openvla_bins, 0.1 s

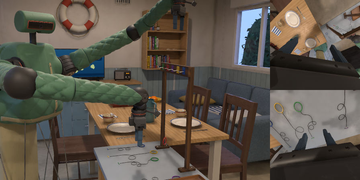R 17 236 1231, -1 99 16, 16 16 -97, 54. L 254 -364 1547, -1 99 17, -46 14 -88, 110. Camera 1322, 1 -99 -17

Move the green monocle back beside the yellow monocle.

122 124 121 128 129 128 125 128 128 128 128 128 128 255
